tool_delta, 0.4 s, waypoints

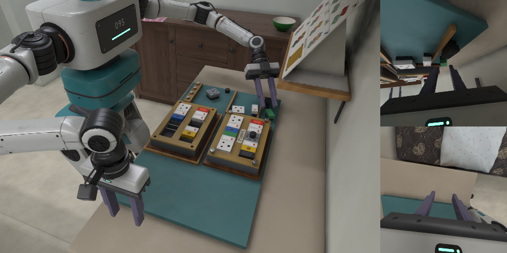R -149 557 349, 0 100 0, -93 0 37, 56. L 298 589 838, 10 55 -83, 99 1 13, 37. Base. Camera 658, 0 64 77, 100 0 0

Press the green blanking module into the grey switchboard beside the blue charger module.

L499502527499500500500 B500500500
